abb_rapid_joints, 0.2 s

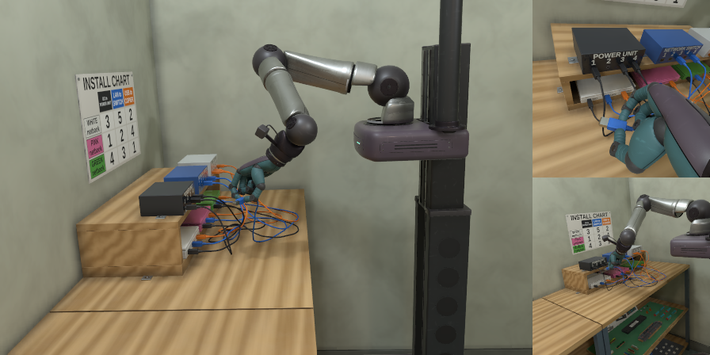R joints 8 77 66 117 53 -88 -14, 470 248 161, 29 30 -91, 75 -66 2, 3, tips 18 33 106, 20 59 109, 7 45 63, -10 43 56, -22 42 51. Torso joints 847. Base. Camera 341 1432 496, 5 -97 -22, -100 -4 -5
MoveAbsJ [8.4,76.6,65.5,117.2,53.2,-87.8,-14.3], vmax, fine, tool0;
g_MoveTo 3.3;
Set_thumb [17.5,33.5,106.3];
Set_index [19.7,58.5,108.7];
Set_middle [6.7,44.9,63.1];
Set_ring [-9.9,42.6,56.1];
Set_little [-22.1,41.7,51.2];
Set_torso [847.5];
Set_base [0.0,0.0,0.0];

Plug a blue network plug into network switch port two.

MoveAbsJ [9.6,75.4,68.6,115.5,60.8,-94.6,-10.7], vmax, fine, tool0;
g_MoveTo 0.0;
Set_thumb [19.1,50.2,96.5];
Set_index [22.0,42.8,98.6];
Set_middle [6.8,45.0,63.1];
Set_ring [-10.0,42.0,56.1];
Set_little [-21.6,41.3,51.5];
Set_base [0.1,0.0,0.0];
